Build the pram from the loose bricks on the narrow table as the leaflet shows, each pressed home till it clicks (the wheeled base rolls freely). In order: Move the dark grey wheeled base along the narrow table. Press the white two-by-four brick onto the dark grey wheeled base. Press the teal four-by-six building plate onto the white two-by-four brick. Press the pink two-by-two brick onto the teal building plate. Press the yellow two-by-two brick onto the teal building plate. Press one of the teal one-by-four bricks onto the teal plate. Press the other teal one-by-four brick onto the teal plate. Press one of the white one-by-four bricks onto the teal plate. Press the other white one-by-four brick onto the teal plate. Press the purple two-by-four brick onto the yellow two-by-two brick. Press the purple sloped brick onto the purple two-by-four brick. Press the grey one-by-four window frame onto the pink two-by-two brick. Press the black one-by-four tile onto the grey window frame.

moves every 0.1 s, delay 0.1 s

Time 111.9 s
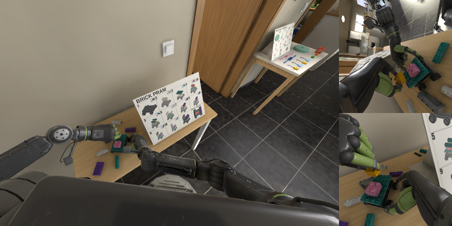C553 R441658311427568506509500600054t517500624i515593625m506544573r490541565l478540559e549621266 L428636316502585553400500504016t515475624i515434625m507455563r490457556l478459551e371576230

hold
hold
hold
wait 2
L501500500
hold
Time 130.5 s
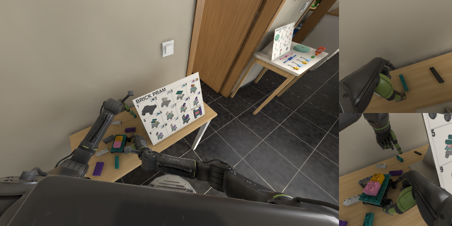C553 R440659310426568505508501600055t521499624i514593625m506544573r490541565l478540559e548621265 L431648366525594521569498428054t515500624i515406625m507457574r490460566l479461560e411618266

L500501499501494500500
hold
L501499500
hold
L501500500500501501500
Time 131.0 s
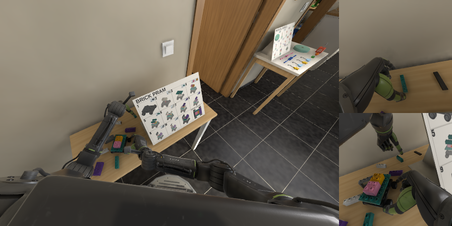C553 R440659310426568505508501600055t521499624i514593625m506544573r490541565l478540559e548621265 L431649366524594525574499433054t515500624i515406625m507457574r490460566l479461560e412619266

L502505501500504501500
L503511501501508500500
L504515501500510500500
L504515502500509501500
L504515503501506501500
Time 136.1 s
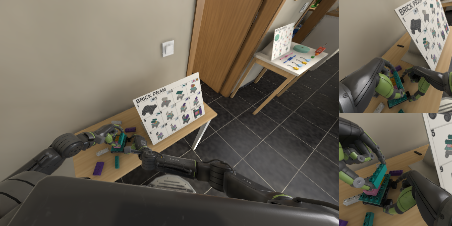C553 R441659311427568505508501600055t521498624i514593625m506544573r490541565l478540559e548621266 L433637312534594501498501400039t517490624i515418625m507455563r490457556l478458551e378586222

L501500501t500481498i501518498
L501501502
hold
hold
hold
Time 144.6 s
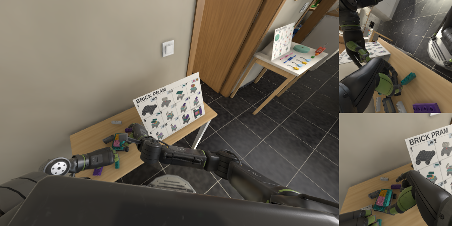C553 R447629311427568506509501600057t515498624i515596626m506544574r490540566l479539559e554616274 L426648288492595530404500473018t515476625i515430625m507457574r490460566l479461560e400595196

R501499501 L501499500
hold
hold
L502511499499499500500
L502522499
L502523500
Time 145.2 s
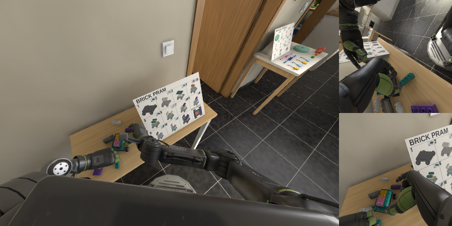C553 R447629311427568506509501600057t515498624i515596626m506544574r490540566l479539559e554616275 L427653287492595529404500472018t515476625i515430625m507457574r490460566l479461560e401596196

L501519500500499500500
L501513500e507506500
L501507500
L501502500
hold
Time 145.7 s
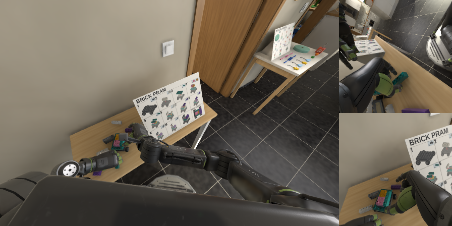C553 R447629311427568506509501600057t515498624i515596626m506544574r490540566l479539559e554616275 L427660287491595529404500471018t515476625i515430625m507457574r490460566l479461560e404599197

Lt500494500i500505500
hold
Lt500494500i500506500
Lt500495500i501506500
Lt500495500i501506500
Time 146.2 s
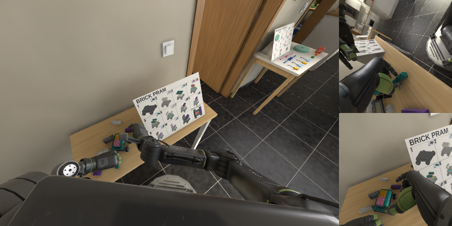C553 R447629311427568506509501600057t515498624i515596626m506544574r490540566l479539559e554616275 L427660287491595529404500471008t515469625i515437626m507457574r490460566l479461560e404599197

Lt500495500i501506500
Lt500499500i500502500
Lt500493498i501507498m500500499r500500499l500500499
L500500500t501487495i502513495m500500497r500500497l501500497
Lt502482493i503517493
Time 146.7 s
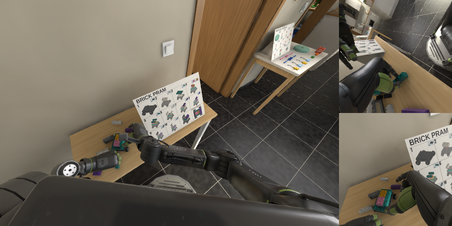C553 R447629311427568506509501600057t515498624i515596626m506544574r490540566l479539559e554616275 L427660287492595529404500471003t515466625i516441626m507457573r490460565l479461559e404599197

Lm500500497r500500497l501499497
L501499500t502482494i503517494m500500497r500500497l501500497
Lm500500497r500500497l500500498
Lm500500497r500500497l500500498
hold
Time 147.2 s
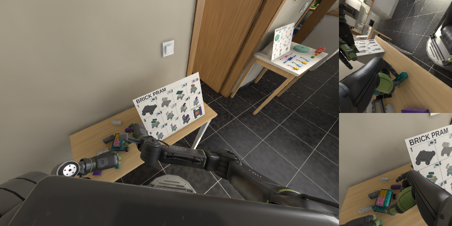C553 R447629311427568506509501600057t515498624i515596626m506544574r490540566l479539559e554616275 L427660287491595529404500471002t515465624i517441626m507457568r491460560l479460554e404599197

Lm500500497r500499497l500499498
hold
L501500500m500500497l500499498
Lm500500497r499499498
L501500499
hold
Lm500498499r500498499l500499499
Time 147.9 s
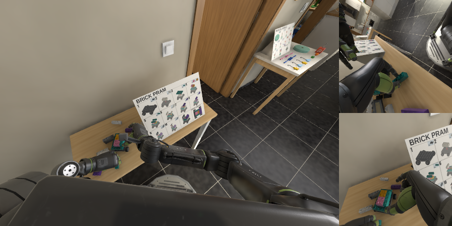C553 R447629311427568506509501600057t515498624i515596626m506544574r490540566l479539559e554616275 L427660287491595529404500471002t515465624i517441626m507456563r490459556l478459551e404599197

hold
L501497500
L501490500
L500483499500502501500
L501480497500505500500
L501485494500509500500
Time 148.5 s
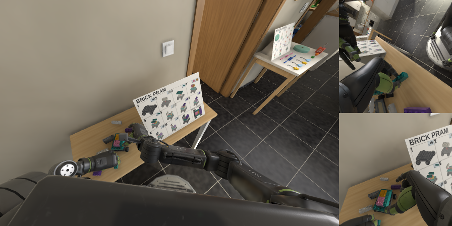C553 R447629311427568506509501600057t515498624i515596626m506544574r490540566l479539559e554616275 L427655286492595529404500473003t515465624i517441626m507455563r490457556l478458551e401596196

L501496490500513500500t503483494
L500506490500514500500
L500513493500511500500
L501513496500506500500
hold
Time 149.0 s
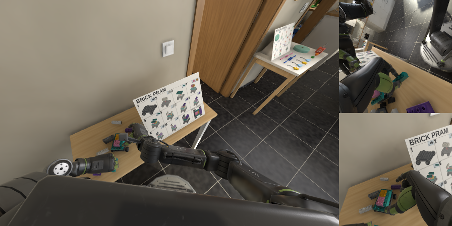C553 R447629311427568506509501600057t515498624i515596626m506544574r490540566l479539559e554616275 L427656282498595531400500494003t516466624i517441626m507455563r490457556l478458551e397593198

hold
L501499500
hold
L501501500
L501503500
L501504500e503504501
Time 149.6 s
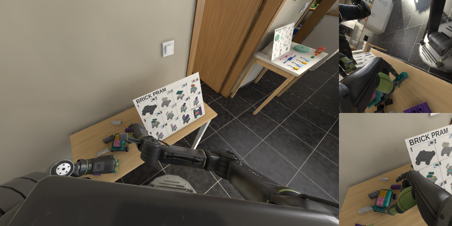C553 R447629311427568506509501600057t515498624i515596626m506544574r490540566l479539559e554616275 L427658282498595531400500494003t516466624i517441626m507455563r490457556l478458551e397593198

L501504500e502504503
L501505501e502504502
L501505501500501500500t504483495
L501499500500500500500
hold
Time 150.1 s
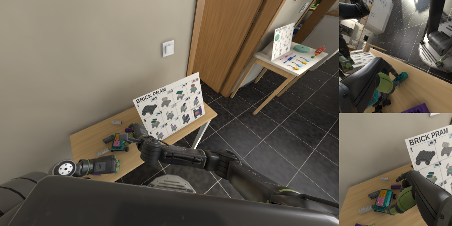C553 R447629311427568506509501600057t515498624i515596626m506544574r490540566l479539559e554616275 L427660283499595531400500495004t516466624i517441626m507455563r490457556l478458551e397594199

hold
hold
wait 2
Lt502487495i501513495
Lt500495499i500504499
Lt500501500i500499500
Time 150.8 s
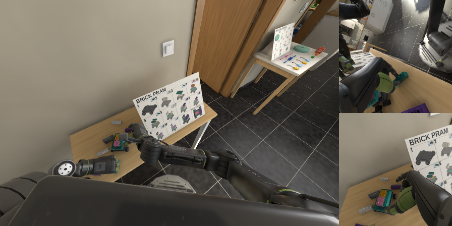C553 R447629311427568506509501600057t515498624i515596626m506544574r490540566l479539559e554616275 L427660282499595531400500494004t517467625i517441626m507455563r490457556l478458551e397594198

Lt500503500i500497500
Lt500505500i500495500
Lt499507500i499493500m500501505r500502504l500502504
Lt499504500i499495500m500502507r500501504l500501503
Lm500502507r500502507l501502506
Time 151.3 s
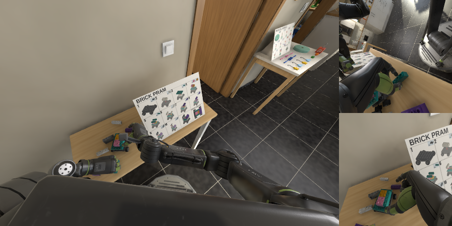C553 R447629311427568506509501600057t515498624i515596626m506544574r490540566l479539559e554616275 L427660282499595531400500494014t516474625i516433626m507456567r490459559l478460553e398594198

Li499500500m499500506l501500503
Lt499500500m499500502r500500503l500500503
R501501500 L500497500m500500502r500500502l500500502
R498511501500498500500 L500491500m500500502r500500502
R495521501500497499500t500504500i500496500 L501485500499500500500
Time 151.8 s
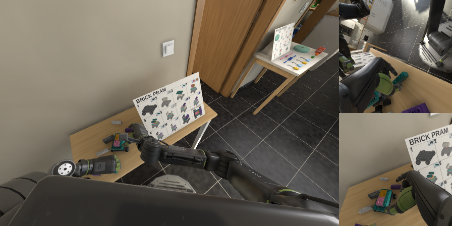C553 R446631311427568505508501600057t515498624i515596626m506544574r490540566l479539559e554616274 L427658282499595531400500494014t515474625i515433626m506457572r490459564l478460558e397594198

R493530501500496499500 L501482500497496500500m500500502r500500502l500500501
R491533502501495499500e496501498 L500482500496491500500
R493529502501496499500t500505500i500497500e496500500 L500487501495487499500
R495521501500497500500t500501500i500501500 L501492502494484498500l501501501
R498511500i500500499 L500496502493483498500
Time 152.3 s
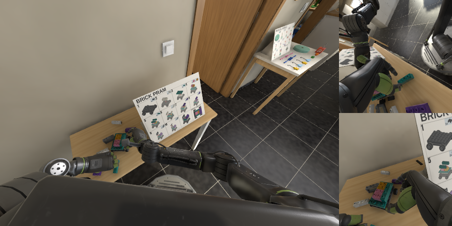C553 R442646312428569500500500600048t516504624i515591626m506544574r490540566l479539559e553617273 L427651282495597522403501476014t515474625i515433626m506457574r490459566l478461559e398593196

Ri500501500 L500497502493483498500t500504500i500496500
R501499500 L500498501493483498500t500516500i500484500
Rt499499500 L499498501494483497500t500526500i500474500
L499498501494483497500
L499498501494483496500i500489499
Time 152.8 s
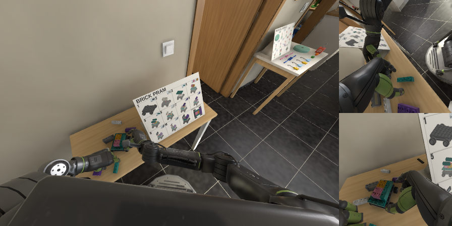C553 R442647312428569500500500600051t515502624i515592626m506544574r490540566l479539559e552617273 L426650282496600508416501446048t515496625i515409626m506457574r490459566l479461560e403596194

L499498502494484496500t500504499
L499499502495484496500
L499499501495483496500
L499498501495483495500
L499498501496483494500
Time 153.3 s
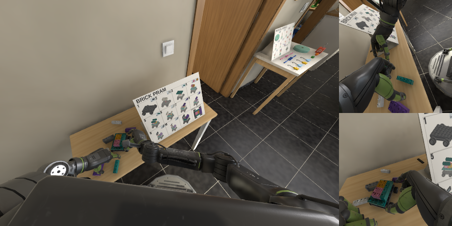C553 R442647312428569500500500600051t515502624i515592626m506544574r490540566l479539559e552617273 L425650283504600497437500423054t515500624i515407625m506457574r490459566l479461560e408599193

L498499501496483494500
L498499501496483494500
L498498501497483494500
L498498500497484494500e519506495
L498498500498484494500
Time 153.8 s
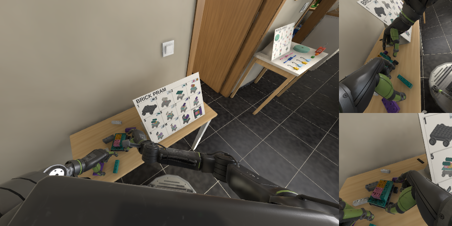C553 R442647312428569500500500600051t515502624i515592626m506544574r490540566l479539559e552617273 L424649283517598494464501407054t515500624i515407625m506457574r490459566l479461560e417602190

L499499500498483494500
L498499500498483493500
L498499500499483493500
L498499500499484493500
L499498500500487495500
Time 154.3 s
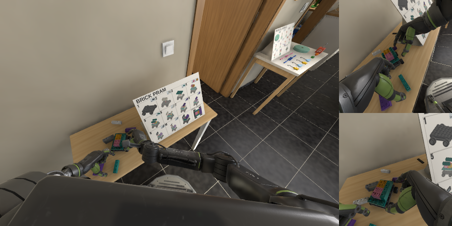C553 R442647312428569500500500600051t515502624i515592626m506544574r490540566l479539559e552617273 L423649283531595499496500400054t515500624i515407625m506457574r490459566l479461560e427603188

L500499500500490496500
L500499500500494498500
hold
L501499500
hold
R500501501 L502501500
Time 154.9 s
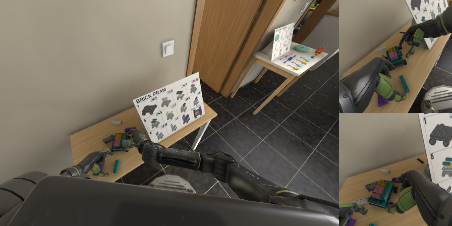C553 R442647312428569500500500600051t515502624i515592626m506544574r490540566l479539559e552617273 L423649283535594502506500400054t515500624i515407625m506457574r490459566l479461560e431604187

R496511503500499500500 L505510499
R492521505 L508520498499499500500
R492521503500499500500 L509522498
R496516501 L507519500e504502500
R499513500 L505512501e496499499
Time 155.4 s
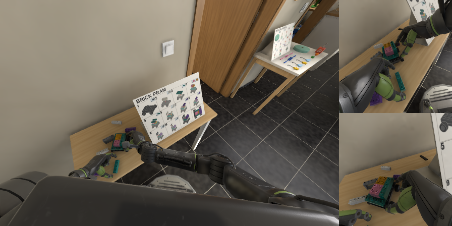C553 R438656313428569499499500600051t515502624i515592626m506544574r490540566l479539559e548618271 L426658282535594502506499400054t515500624i515407625m506457574r490459566l479461560e435605187

R500512500 L503506500e493497498
R501507500 L502502500e495497498
R501505500500500499500t499505500i499498500
Rt498510501i499493501m500500498r500501498l500501498
Rm500500497r500500497l501500497
